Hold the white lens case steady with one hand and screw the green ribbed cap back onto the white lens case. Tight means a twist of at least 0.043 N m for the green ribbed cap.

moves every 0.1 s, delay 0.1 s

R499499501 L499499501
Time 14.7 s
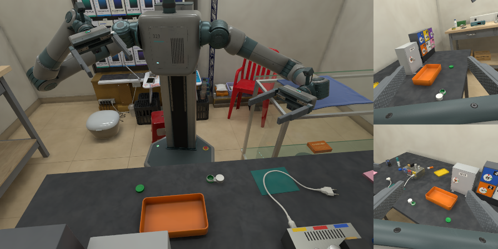C537 R440556404559535428420516442128e337588460 L564595395411507455455504589128e634604509

R499498501 L499497501
R499493501e500495500 L499492501e500493499
R499486502e500488500 L499485502e500486499
R499478502e500480500 L499477502e500479499
R499471502e501474498 L499471502e501474498
R499468502e501470497 L499467501e501471498
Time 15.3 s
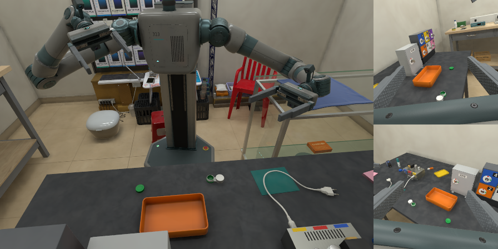C537 R440552404559536428420516442128e337585460 L564591395411507455455504589128e634601509

R499469501e501471498 L500468501e501471498
R499471501e500473499 L500470501e500472498
R499472501e500474500 L499472501e500473499
R499473501e500475500 L499473501e499474499
R499472502e500474500 L499473502e499474499
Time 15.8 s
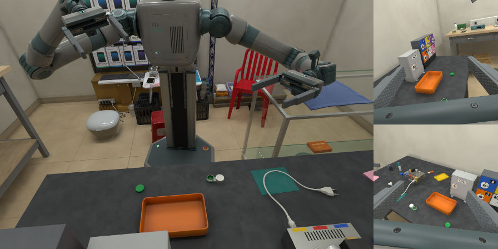C537 R440540404559536428420516442128e337573459 L564579395411507455455504589128e634589508

R499472502e500474500 L499472502e500473499
R499472502e500474500 L499472502e500473499
R499473501e500475500 L499472501e500473498
R499474501e500476500 L499473501e500474498
R499474501e501476500 L500474501e500475498
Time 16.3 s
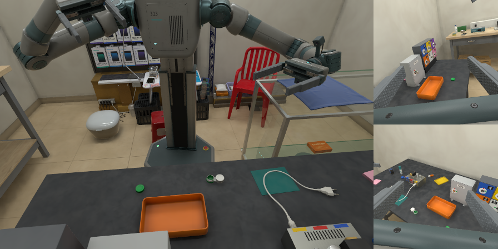C537 R440529404559536428420516442128e337562459 L564568395411507455455504589128e634578509

R499474501e500476500 L500473501e500475499
R500474502e500476500 L499474502e500475499
R500476502e500477501 L499476502e499476499
R499481502e499481504 L499481502e498478499
R499488501 L499487501
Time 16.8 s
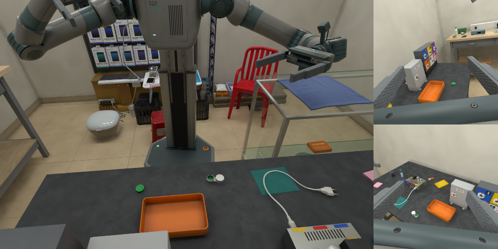C537 R440519404559536428420516442128e337551459 L564558395411507455455504589128e634568509

hold
L499497501
hold
hold
hold
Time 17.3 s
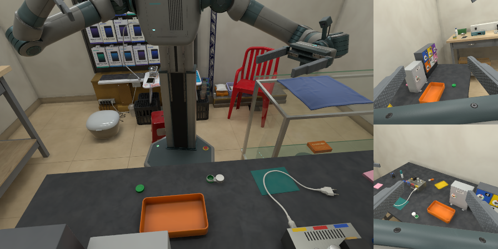C537 R440516404559536428420516442128e337548460 L564555395411507455455504589128e634564509

hold
B506497507
R499499502 B518491520
B532484534
B542479543
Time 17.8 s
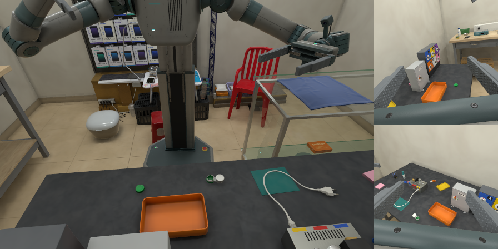C537 R443515399562535430422516439128e337548453 L567554395413507451451504587128e633564510

B546477548
B543478546
B535482538
B523489526
B509496511
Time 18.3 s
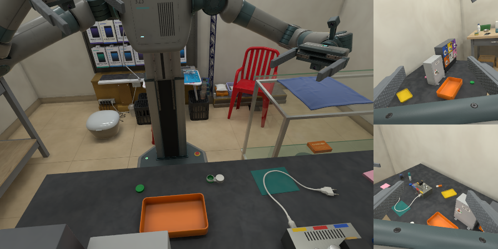C537 R453517371573536441433517427128e341548409 L576555387422507438438503578128e623564513

hold
hold
hold
hold
hold
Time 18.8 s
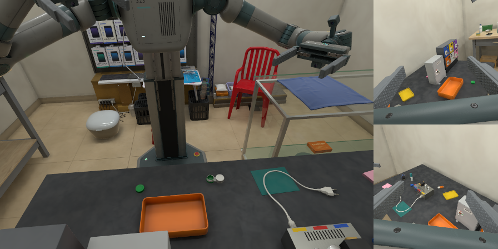C537 R455516372573536442434516427128e342548405 L578555389422507437437504578128e623564515

hold
hold
hold
hold
hold
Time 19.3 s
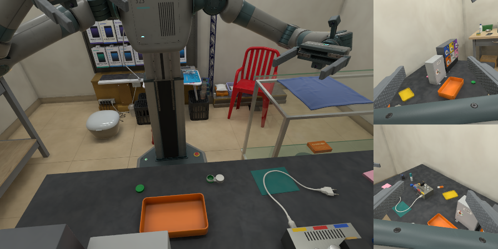C537 R454516371573536442434516427128e342548404 L577555388422507437437504578128e622564514

R499501500 L498500500500500500496
R499507500500499502500 L495505500500501499500
R499517500500497505486 L490513499500503498484
R499536498501495510500 L481528495499507496500
R499553495501492515480 L472543492499510495486
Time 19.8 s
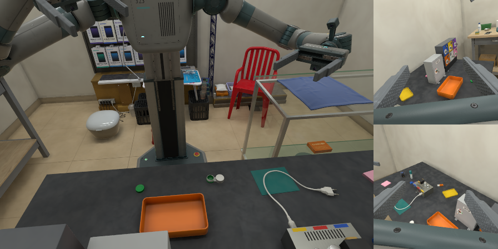C537 R455519371573538443435514426114e342549405 L576558387421508439439504579110e622565513

R500567493501490519500 L465555489499512493500
R500575492502488521489 L461561487499514492485
R499578493502487521500 L460563487498514492500
R498579494502486521488 L459564488498515492486
R498579494503486521500 L459564488498515492500
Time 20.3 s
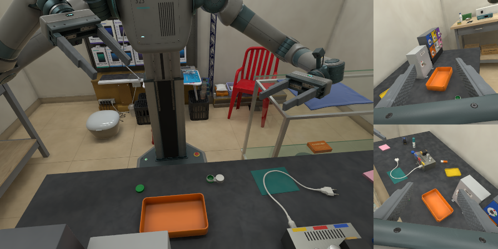C537 R455548367568558455445499416080e340556409 L562581382413514454455511589068e618575500

R499579495503485521489e507513500 L459564488499515492489
R499578494503484520500 L460565488499515492500
R499578494504484519488 L460565488498515493500
R498578494504483518500 L460564488498515493500
R498578494505483518500 L461564488498515493500
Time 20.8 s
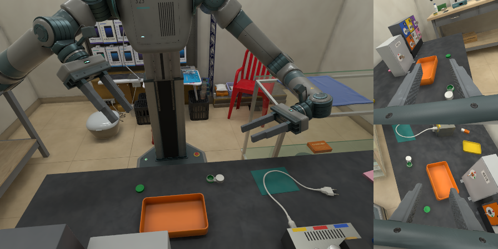C537 R455580364557577471467489406056e343562410 L546608376406522473476517596056e607588481

R497578494505482518500 L464562489498514493500
R498577494505482517500 L467561490498513494500
R498577494505482516500 L473556492499510495500
R498576494506482516500 L478551494499508496500
R498573495506482514500 L486538497499505497500
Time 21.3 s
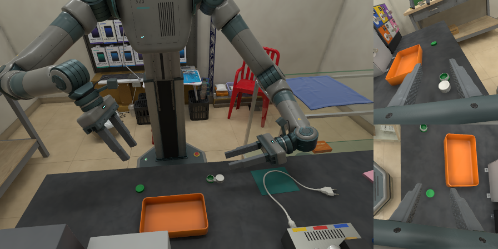C537 R455613361541591490495491401056e352568407 L533633371405528490496520598056e592595463

R498569496505484513500 L492526500
R498564497504486510500
R498557498503489508500 L499506502
R498542499502494505500
R499528500501497503500
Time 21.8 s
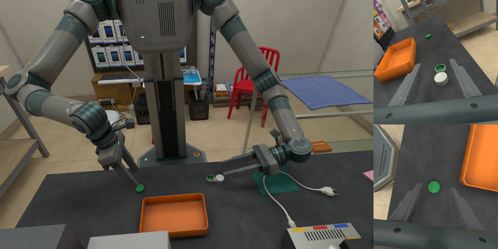C537 R454640359527596504516499401056e364574404 L530642370405530493499521598056e586597457

R499514500
hold
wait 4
R499498501 L500498501
L500497501
hold
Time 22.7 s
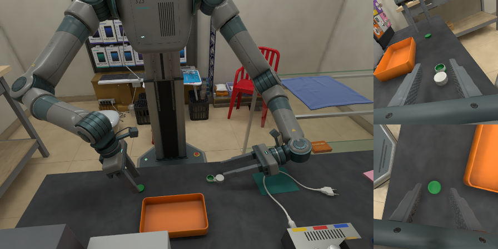C537 R454646359525597505518500402056e367577404 L530642371405530493499521598056e586597457

R499498501 L499498501
hold
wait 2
R500507502 L495506501
R500514503500500500489 L491513501500500500486
R500519504 L490519501
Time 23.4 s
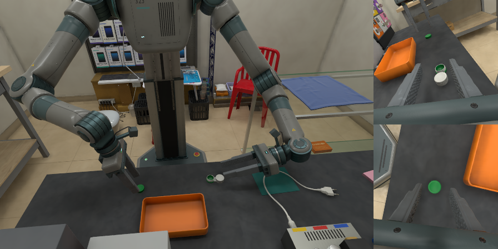C537 R454646359525597505518500402056e366577404 L530642370405530493499521598056e586597457

R500519503 L492519500501500500483
R500517502 L496517501
R500514502 L497514501
R500508501 L499509501
hold
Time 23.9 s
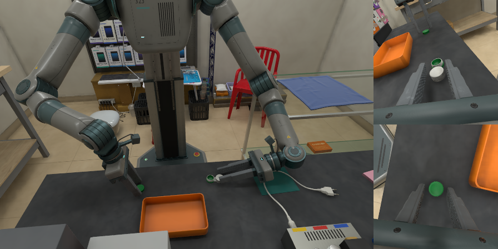C537 R454653360525597505518500402045e368580405 L527650370405530493499520598039e581599454

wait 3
R499499501
hold
hold
R499499501500500499483 L499499501499500500482
hold
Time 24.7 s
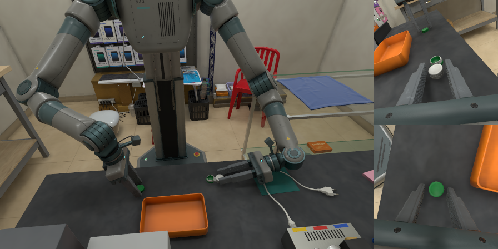C537 R454654360525597505518500402045e368580405 L527651370405530493499520598039e581599454

hold
R500499501500500500497
hold
hold
R500495501
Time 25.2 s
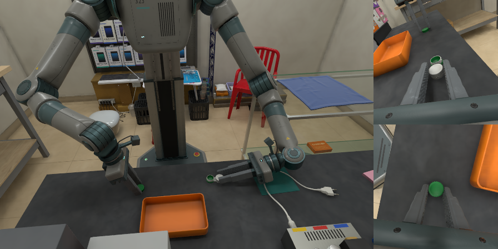C537 R454654360526597505518500402030e368580406 L527651370405530493499521598031e581599454

R500489501
R503480501498500501500
R508473501496499501500
R519471501493496502500
R531474501489494504500
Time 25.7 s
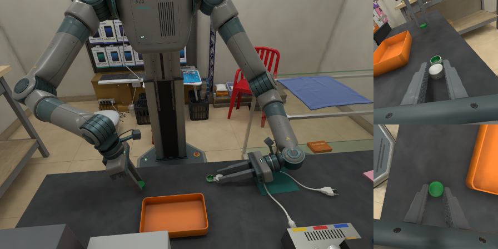C537 R456648360525597502518498402030e367578404 L527651370405530493499521598031e581599454

R545479502486490505500
R557484503484488505500
R566489505486485504500
R572492506488483503500
R573494508494481502500
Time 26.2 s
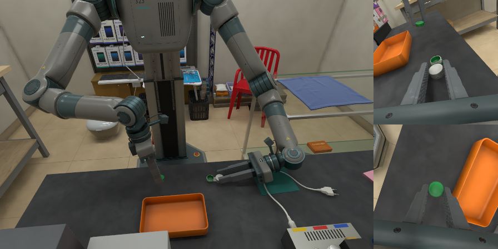C537 R476641361520597488534481408030e380577398 L527651370405530493499521598031e581599454

R573495510501479501500
R570496512508479501500
R567498513512479501500
R558501513515481500500
R549504512516483500500
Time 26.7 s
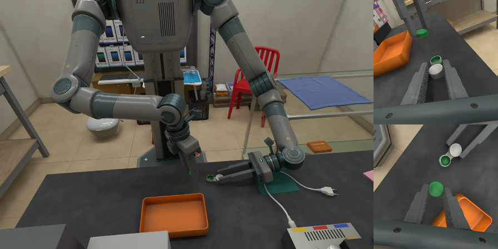C537 R506640366520598499560487421030e408574393 L527651370405530493499521598031e581599454

R537509510514487500500
R526513508510490500500
R515514505
R506512503502497499500
hold
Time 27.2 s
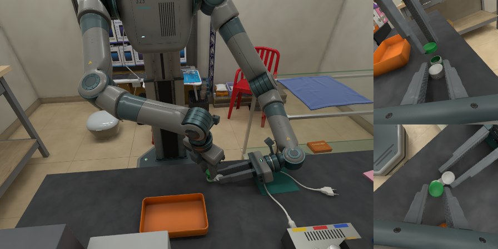C537 R519645369518597518572500430030e430571394 L527651370405530493499521598031e581599454

R499503501
hold
hold
hold
R499504502
R499509502
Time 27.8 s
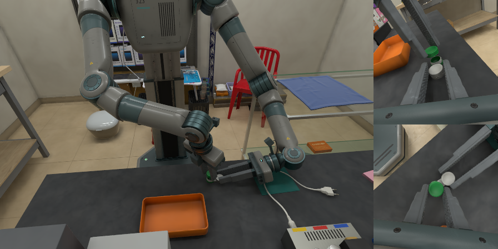C537 R519647369518597519572500431030e430572394 L527651370405530493499521598031e581599454

R499512502
R500511501
R499509501
R499508501
hold
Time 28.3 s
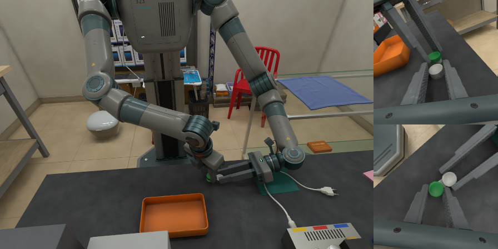C537 R519651369518597519572500431030e432573396 L527651370405530493499521598031e581599454

R499502501500502500500
R499500501500511500500e497507504
R499500501500522500500
R498500502500536500500
R498500502500546500500
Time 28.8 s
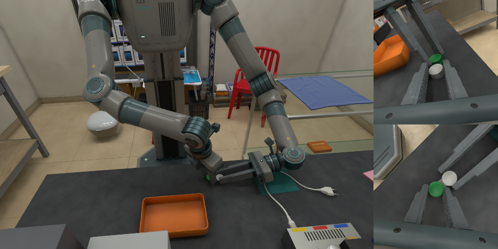C537 R519652369520597517565500424030e430575397 L527651370405530493499521598031e581599454

R498500503500552500500
R498500503500555500500e484524513
R499500503500556500500
R499500503500556499500
R500500502499556499500
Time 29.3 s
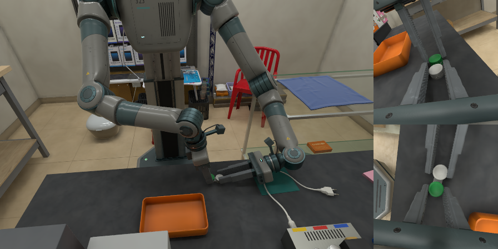C537 R519652370525597500500500400030e422584400 L527651370405530493500521598031e581599454

R500500502499555499500
R500500502500549500500
R500500502500540500500e518515518
R499500501500527500500
hold
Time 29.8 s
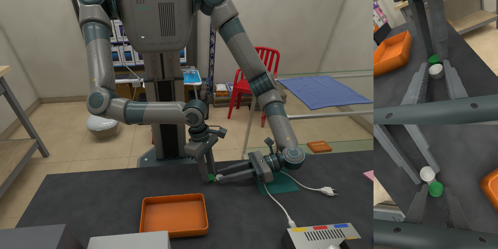C537 R519652371519597483434499425030e425592407 L527651370405530493499521598031e581599454

hold
hold
hold
hold
R499499501500500500506
hold
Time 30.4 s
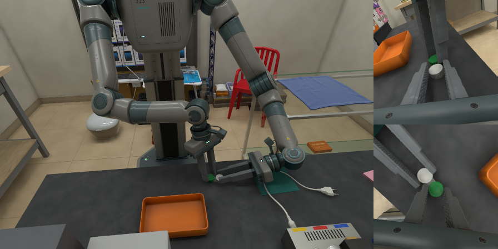C537 R519652371517597480425500433030e426593410 L527651370405530493499521598031e581599454

hold
hold
R499499501500489500500
R499499500500471500500
R497499499500454500500
